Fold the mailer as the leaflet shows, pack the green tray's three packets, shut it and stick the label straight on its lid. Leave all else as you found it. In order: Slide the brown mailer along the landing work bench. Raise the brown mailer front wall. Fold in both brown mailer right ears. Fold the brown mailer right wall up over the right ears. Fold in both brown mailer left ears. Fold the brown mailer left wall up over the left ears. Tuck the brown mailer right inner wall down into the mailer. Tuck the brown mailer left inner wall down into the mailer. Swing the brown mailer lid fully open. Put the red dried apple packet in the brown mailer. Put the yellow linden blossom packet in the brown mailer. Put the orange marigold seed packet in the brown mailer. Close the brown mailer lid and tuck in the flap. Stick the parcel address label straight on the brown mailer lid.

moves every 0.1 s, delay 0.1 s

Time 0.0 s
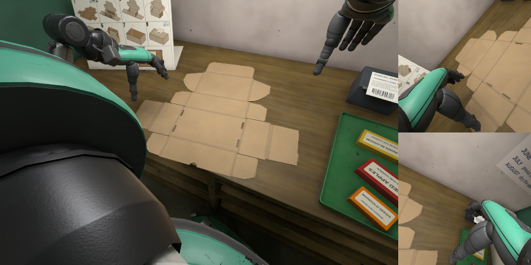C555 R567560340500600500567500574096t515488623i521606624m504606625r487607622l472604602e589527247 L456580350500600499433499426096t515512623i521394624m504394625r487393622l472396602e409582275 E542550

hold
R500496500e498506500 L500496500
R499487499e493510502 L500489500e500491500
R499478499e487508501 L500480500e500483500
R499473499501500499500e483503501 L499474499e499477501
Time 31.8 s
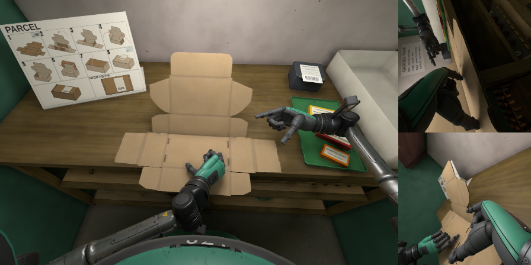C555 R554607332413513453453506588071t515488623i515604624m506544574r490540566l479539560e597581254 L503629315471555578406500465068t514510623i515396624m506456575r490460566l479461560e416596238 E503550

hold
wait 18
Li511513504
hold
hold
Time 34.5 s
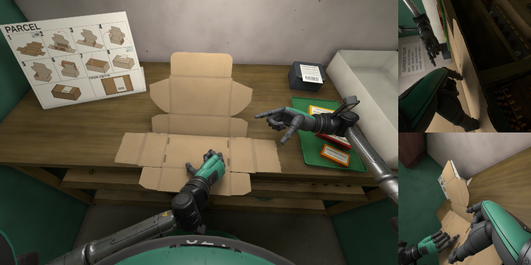C555 R554607332413513453453506588071t515488623i515604624m506544574r490540566l479539560e597582254 L503629315471555578406501465068t514509622i515396624m506456575r490460566l479461560e416596238 E503550

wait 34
R497502498502500495500t500506501i500498500 L497497498
R493503494504501490500t500512501i500493501 L496484499495501503500
R489504489507502485500t500514501i500488501 L491483507486504500500t501500501
R486504486509502482500t500513496 L487489514477507497500t498503501i502503501
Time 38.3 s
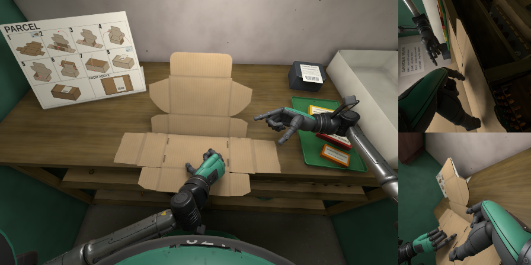C555 R553608331414520454454507589062t515494624i515598626m506544574r490540566l479539560e598581251 L503626314471557577406499466063t518508623i523404626m506456575r490460566l479461560e415595239 E503550

R484505485510502481500t500512489i500495498 L484492519472509495500i493490498
R484506485510502480500t500512483i500494490 L484494519471509494500t498503500i490487497
R484506485510502480500t500509486i500490484 L485494520470509494500i492489497
R484506484510502480500i501490484 L485495520470508494500i495495498
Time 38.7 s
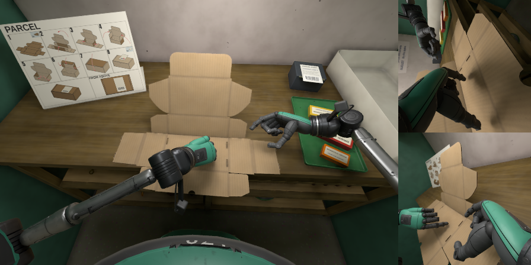C555 R548611326420544459458506590042t516510618i515589625m506544574r490540566l479539560e605579241 L498624319481578559403494476067t516511623i522402626m506456575r490460566l479461560e407589253 E503550

R483506484510502480500t500504497i501492490 L485495520471508494500
R483507484511502480500t501503499i501496496 L485497520471508493500
R483507484511502480500t500502500i500499500 L487501518474508494500
R482507484510502480500t501508499i501495499m500500498r500500498l500500498 L490507515479506495500
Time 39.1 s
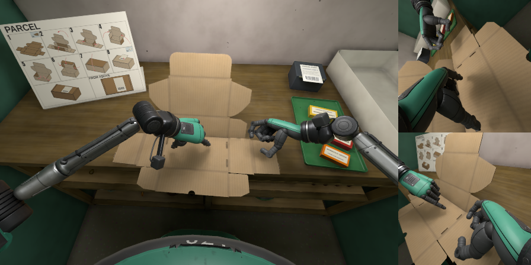C555 R541615319439573471462505593027t516518606i516576607m506544574r490540566l479539560e612573234 L492623327494598520400496492072t515512623i515395624m506456575r490460566l479461560e405581267 E503550

R482507484510502480500t500501500i500498500m500500499r500499500l500500499 L495513507487504497500
R482507484510502480500t501505499i501494498m500500498r500500498l500500499 L498516502495501498500
R482508483511502480500t500497500i500502500m500500501r500500501l500500501 L500515499
R482508483512503480500 L500511500
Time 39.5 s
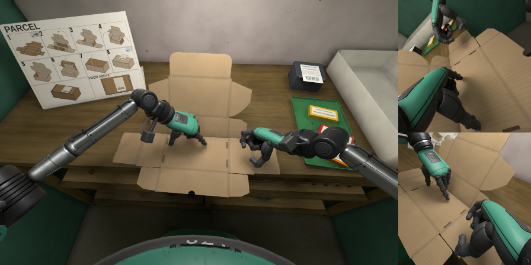C555 R535618314458589483465502594021t517522606i517573607m506544573r490540565l479539559e614571231 L489627330500600500400500499072t515512623i515395624m506456575r490460566l479461560e409580272 E503550

R482509483513506482500i499503501 L500508504
R481509484515508485500 L500507509
R481510484517510489500 L500507516
R482509485518511493500 L500507521500499501500t497498501
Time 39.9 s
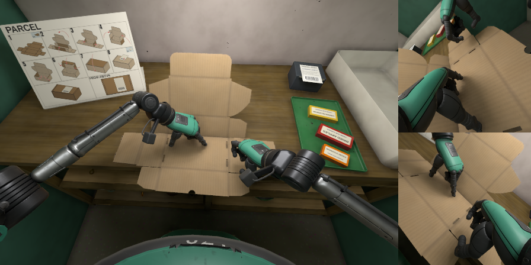C555 R527622307485599504472492596024t517520606i516574607m506544574r490540566l478539559e606580226 L490629332500600500400500499073t517514623i516395624m506456575r490460566l479461560e410580273 E503550

R483509485519512496500 L500507523
R483508485519512498500 L499507522500499500500t496497501
R486508487516510499500 L499507519t496497501
R489506491513507499500 L499507515500499501500t495497501
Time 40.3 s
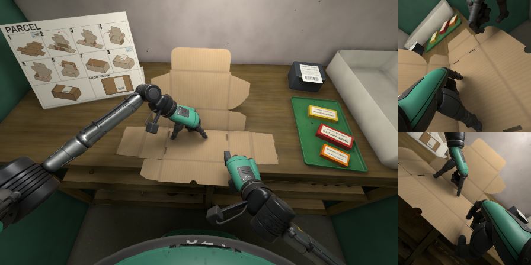C555 R521625302493596527485472595024t517520606i516574607m506544574r490540566l478539559e593587209 L490629339500600500400500498073t517513623i516394624m506456575r490460566l479461560e415580278 E503550

R495503496508504499500 L499507509
R498501500 L499507504500499500500i498500500
Lt495497501
Li498501500
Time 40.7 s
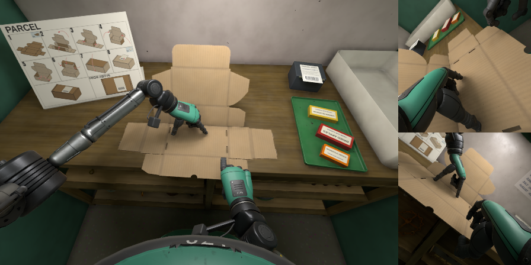C555 R517626299496590542493457590024t517520606i516574607m506544574r490540566l478539559e586588201 L490629343500600500400500497073t516513623i516394624m506456575r490460566l479461560e417579280 E503550

hold
hold
Lt496496501
R501500502
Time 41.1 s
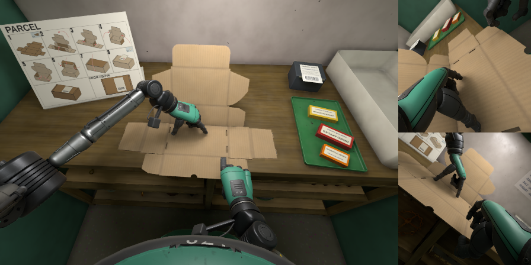C555 R517626299496590542493457590024t517520606i516574607m506544574r490540566l478539559e586588201 L490629343500600500400500497073t515513623i515394623m506456575r490460566l479461560e417579280 E503550

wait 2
R500501501 Lt497496501
Li499502500
Lt497495501
hold
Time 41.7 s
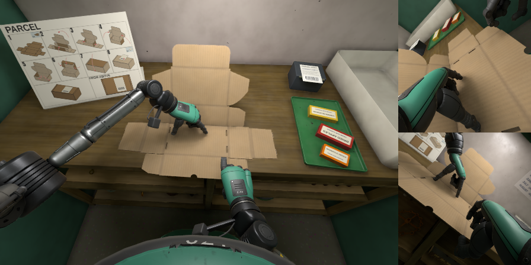C555 R518626299497590542493457590024t517520606i516574607m506544574r490540566l478539559e587588202 L490629343500600500400500497073t515513623i515394623m506456575r490460566l479461560e417579280 E503550

hold
Li499503501
Li499504501
Li499506502
Lt497494502i499508503
Li500509503
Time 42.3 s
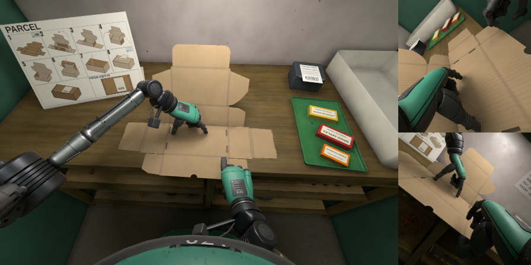C555 R518626299497590542493457590024t517520606i516574607m506544574r490540566l478539559e587588202 L490629343500600500400500497073t515513623i515393623m506456575r490460566l479461560e417579280 E503550

R500502502 L498507501i500511503
R499508503 L498509501
R498515504500501500500 L498511501i500510503
R497522506 Li500511503
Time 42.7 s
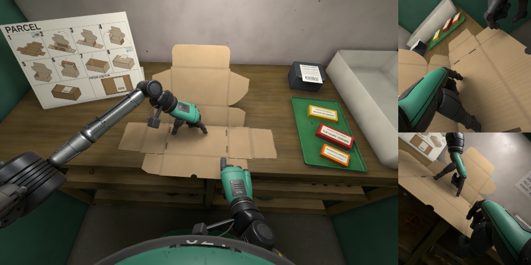C555 R517629299497590542493457590024t517520606i516574607m506544574r490540566l478539559e586588202 L491629344501600500400501497073t515514622i515396624m506456575r490460566l479461560e417579280 E503550

R497522509499501500500 L497511501t497492502
R499514515e495507512 Li500511502
R500506519e497506515 Lt498491502
R501503521e498506515
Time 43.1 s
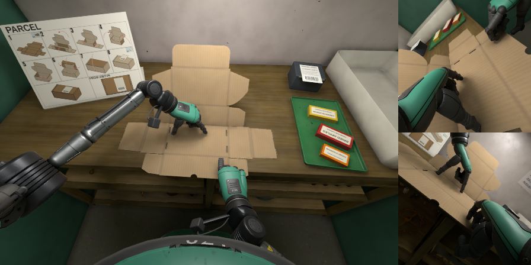C555 R517635304497591542494458590024t517520606i517574607m506544574r490540566l478539559e583591204 L491629344501600500400501497073t515514622i515396624m506456575r490460566l479461560e417579280 E503550

R502500519498500500500e498506514 Li499512503
R502492513493501500500i500502502e500505515 Lt497490503i499513503
R501482511487500499500
R500470516482496499500 Lt498489503
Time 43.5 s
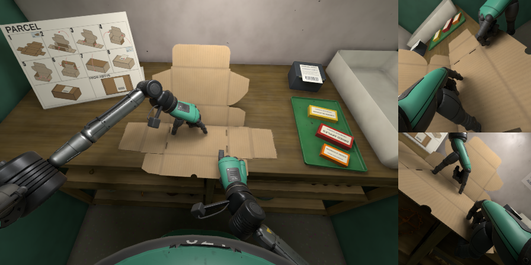C555 R517633309498593537495463593025t517519606i516575608m506544574r490540566l478539559e582593210 L491629344501600500400501497073t515514622i515396624m506456575r490460566l479461560e417579280 E503550

R499465524481491500500i500499500
R498466534485486503500t500501500 Lt498489503
R497475541490483507500 Li503512503
R498487545496481511500
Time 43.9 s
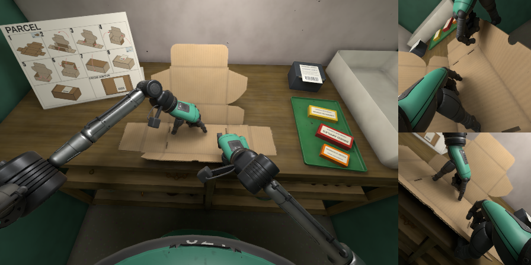C555 R517622318493599515481484597026t516518607i517574608m506544574r490540566l478539559e584595226 L491629344501600501400501496072t514513623i512397624m506456575r490460566l479461560e417579280 E503550

R500497544501483513500t500502499 Lt499489503
R502505538504488512500 Lt499489503i504512504
R502507528505493509500t500503499
R502505515 Li505512503
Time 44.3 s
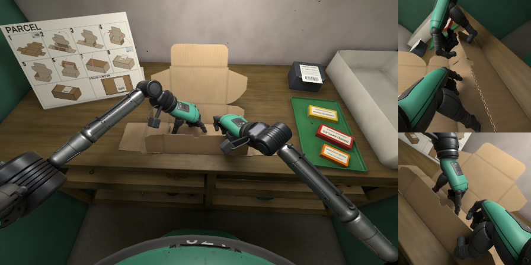C555 R516621333475596512464479591026t518518607i517574608m506544574r490540566l478539559e589591240 L490629344501600501400501496071t514513623i513397624m506456575r490460566l479461560e417579280 E503550

Lt499489503
Rt498503499 Li504510503
R500500499500501499500t497503499
R499495489497504496500 Li504511503
